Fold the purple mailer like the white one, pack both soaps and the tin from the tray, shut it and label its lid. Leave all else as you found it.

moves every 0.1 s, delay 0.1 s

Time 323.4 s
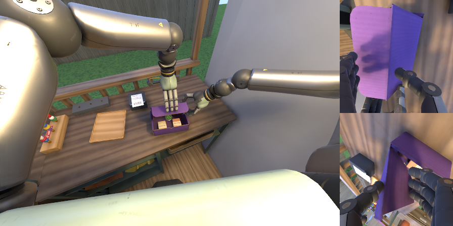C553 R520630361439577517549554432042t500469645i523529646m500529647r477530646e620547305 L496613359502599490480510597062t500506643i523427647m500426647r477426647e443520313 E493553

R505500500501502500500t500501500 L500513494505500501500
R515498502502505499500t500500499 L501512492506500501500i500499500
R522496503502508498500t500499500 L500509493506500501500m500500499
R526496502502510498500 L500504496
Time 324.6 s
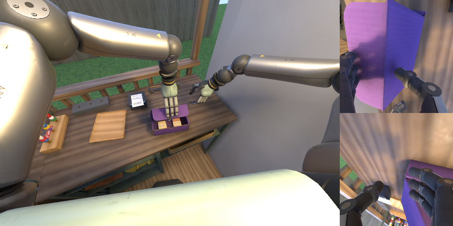C553 R533630382451585518524534409042t500469645i523529646m500529647r477530646e613544311 L496619357501600498479502598063t500506643i523425646m500425647r477426646e440522313 E493553

R477512527485503495500 Li500503501m500501500
R473514525485501494500
R469515519486501495500 Li500501500
R465515510489501497500
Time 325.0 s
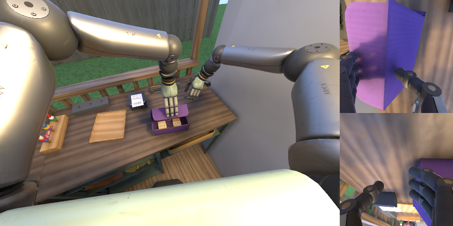C553 R524635394457590500521510403042t500469645i523529646m500529647r477530646e587545328 L496619357501600498480502598062t500506643i523427647m500426647r477425647e440522313 E493553

R460517500491500498500 Li500499500
R457518494493500499500 Li500498500
R456518490494500500500 Lm500499500
R459518488495500500500
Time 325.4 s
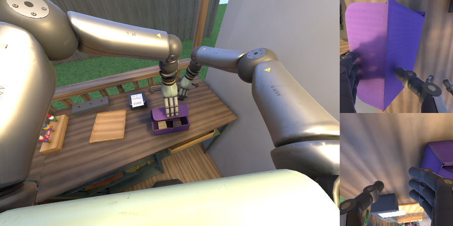C553 R508642395460590486520494402042t500469645i523529646m500529647r477530646e561552334 L496619357501600498479502598062t500506643i523426647m500426647r477426647e440522313 E493553

R465516486496500500500 Li500501500
R475513484 Lm500501500
R484509483 Lm500501500r500501500
R493506483 Lr500501499
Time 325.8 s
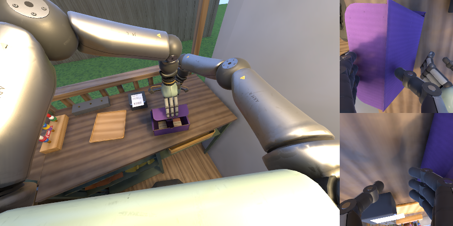C553 R493649390460589480521488403042t500469645i523529646m500529647r477530646e549558334 L496619357501600498480502598063t500506643i523425646m500425646r477425647e441522313 E493553

R498503487 Lr500500499
R500501493 Lr500500499
hold
Lr500500501
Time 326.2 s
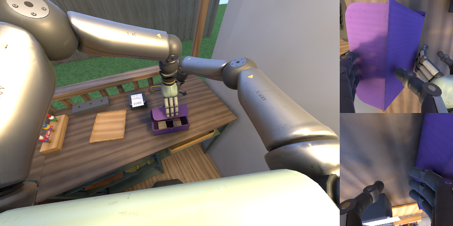C553 R491651385460589481520488403042t500469645i523529646m500529647r477530646e554558334 L496619357501600498480502598062t500506643i523426646m500426646r477426646e440522313 E493553

hold
L500504497503500501500i500501501
R500500497 L500510493509500502500i500502501m500501501
R500500496500501500500 L501515491513500503500
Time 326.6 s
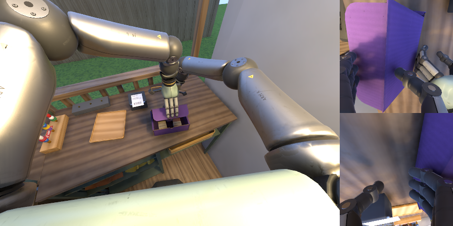C553 R491651385460589480521488403042t500469645i523529646m500529647r477530646e554558334 L496620357500600501480498598063t500506643i523425646m500426646r477425647e440522313 E493553

R500500496 L501517493514500503500i500503501r500502500
R500501496 L500516497513500502500m500502501
R500501496 L498516502511500502500r500502500e504500500
Ri500503501 L498513504507500501500i500502500e506500500
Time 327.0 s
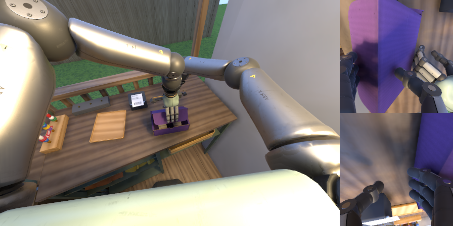C553 R491650384459589481520488403042t500469645i523527646m500529647r477530646e555558334 L497627355496598521480479596062t500506643i523427647m500426647r477426646e439522314 E493553

Ri500504501 L499507502504500501500m500502500r500502501
Ri500505501 Li500501500
hold
Ri500505501
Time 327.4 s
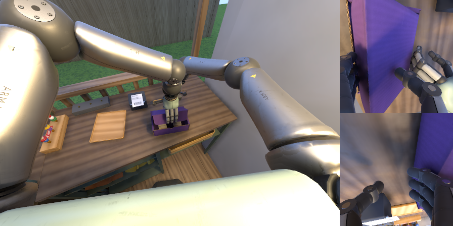C553 R491650384459589480520488403042t500469645i523527647m500529647r477530646e555558334 L496629356495597525480474595062t500506643i523427646m500426646r477426646e441523314 E493553

Ri500506500 L499503499500500500500
L500509499499500499500
Ri500506500 L500514498498500499500
L500515497
Ri500507501 L500514497501501500500
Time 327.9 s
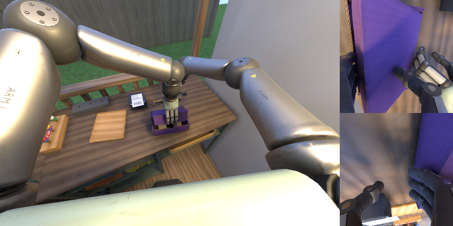C553 R491650384459589481520488403042t500469645i523528646m500529647r477530646e555558334 L496632356496597523480477595062t500506643i523427646m500426646r477426646e441525315 E493553

L500515496503501501500t500498498i500499500m500499500r500500501
L500514496503500501500t500496497
Lt500494494i500500501m500500501r500501501
Ri500506500 L499504498t500493494i500502502m500503502r500504502
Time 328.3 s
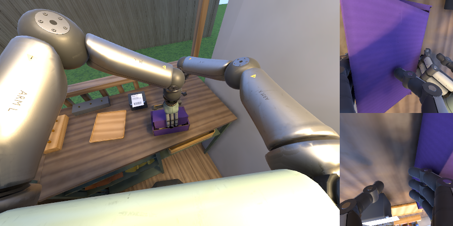C553 R491650384459589481520488403042t500469645i523529647m500529647r477530646e555558334 L497637355495597526481474595063t500505642i523424646m500424646r477424646e442528316 E493553

Lt500492494i500505503m500506504r500508503
Lt500492495i500507503m500509504r500507502
Lt500503504i500500499m500501500r500500499
Lt500503505i500485491m500486492r500486492
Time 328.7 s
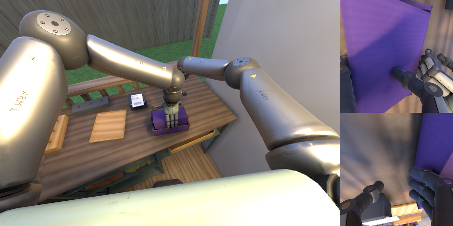C553 R491650384459589481520488403042t500469645i523529647m500529647r477530646e555558334 L497638355495596526481474595062t500503639i523424647m500423647r477424646e442528316 E493553

R499501497 Lt500504507i500483491m500483491r500483491
Li500483490m500483490r500483490
Lt500500503i500484489m500484489r500484489
Lt500497499i500487490m500489491
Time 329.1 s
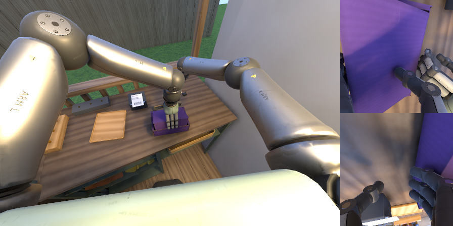C553 R491650384459589480520488403042t500469645i523531647m500529647r477530646e556558334 L497638355495596526481474595080t500506644i523409638m500408638r477409638e442528316 E493553

Ri500503500 Lt500496496r500492494
Lt500500496
Ri500501500 Lt500503496i500499499
Lt500504496
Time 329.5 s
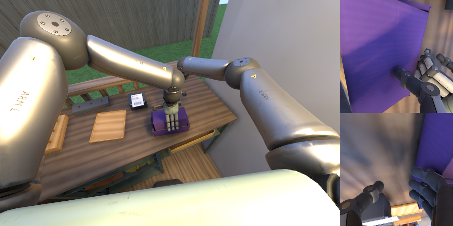C553 R491651384459589481520488403042t500469645i523533647m500529647r477530646e556558334 L497638355495596526481474595088t500504643i523397629m500398630r477397629e442528316 E493553

Ri500499500 Lt500503498
Ri500498500 Lt500500501
Ri500498500 Lt500497503
Ri500497500 Lt500494504
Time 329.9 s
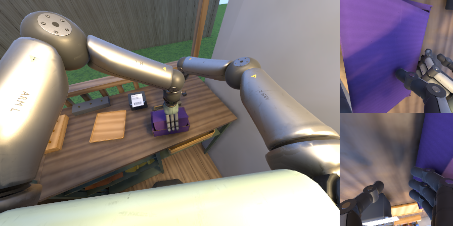C553 R491650384459589481520488403042t500469645i523533647m500529647r477530646e556558334 L497638355495597526481474595092t500508640i523397629m500398630r477397629e442528316 E493553

Lt500491503
Lt500490501
L500504498498500499500t500491499
L500508495494500499500t500495496
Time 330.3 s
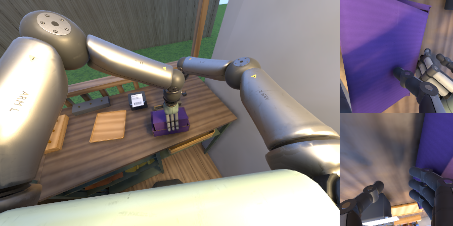C553 R491650384459589481520488403042t500469645i523530647m500529647r477530646e556558334 L497638355495596526481474595087t500502645i523397629m500398630r477397629e442528316 E493553

L500511494491500498500t500504497
L500512494489500497500t500512499
L500510496490501498500t500512499
Lt500512498
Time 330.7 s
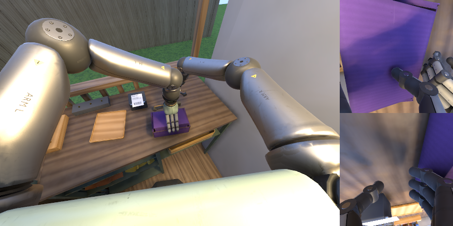C553 R491650384459589481520488403042t500469645i523530647m500529647r477530646e556558334 L497641353498599514480486597086t500502642i523397629m500398630r477397629e441531317 E493553

Lt500511499
Lt500507501
R500500498 Lt500498503m500499499
L499501499499499499500t500494503
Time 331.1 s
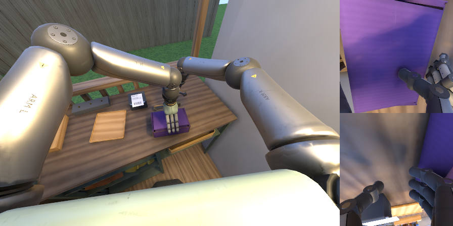C553 R491651384459589481520488403042t500469645i523530647m500529647r477530646e556558334 L497642353498599510481490598098t500514641i523397629m500398630r477397629e441533317 E493553

L499504498497500499500t500493501m500498498r500500499
L499508497496500499500t500486499
L500509497t500484497r500499499
L500507498498500500500t500482494
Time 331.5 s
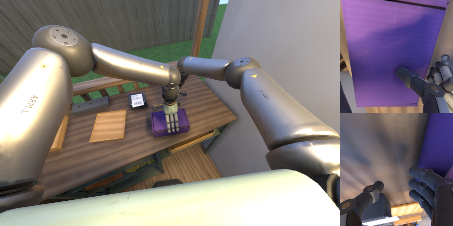C553 R491650384459589481520488403042t500469645i523530647m500529647r477530646e556558334 L497643353499600507481493598093t500508643i523397629m500398630r477398629e441534317 E493553

L500504498t500484492
Lt500492493
Lt500505500
Lt500513505
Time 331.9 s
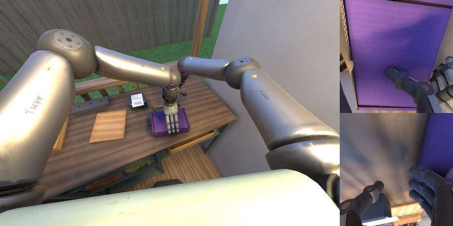C553 R491650384459589481520488403042t500469645i523530647m500529647r477530646e556558334 L497645352499600505481495598075t500491637i523397629m500398630r477396628e441535318 E493553

L499501499t500514507m500497497
L499503499t500511505
Lt500510504
Lt500512504
